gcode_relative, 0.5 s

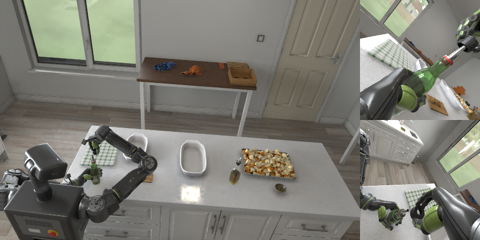R 452 -58 257, 0 0 -100, 68 73 0, 28, tips 14 25 124, 24 67 125, 5 68 125, -10 43 56, -22 42 51. L 433 -70 76, 26 -96 -8, -97 -26 -2, 17, tips 16 -33 123, 22 -70 124, 5 -60 124, -12 -65 121, -27 -81 108. Base. Camera -673 -597 1367, 81 4 -59, 9 -99 6

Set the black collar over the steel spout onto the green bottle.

T1 G91 G1 X-17.4 Y11.5 Z-5.8 A0.6 B-0.4 C0.0 S13.5
T2 G91 G1 X0.0 Y0.0 Z0.0 A0.0 B0.0 C0.0 S1.9
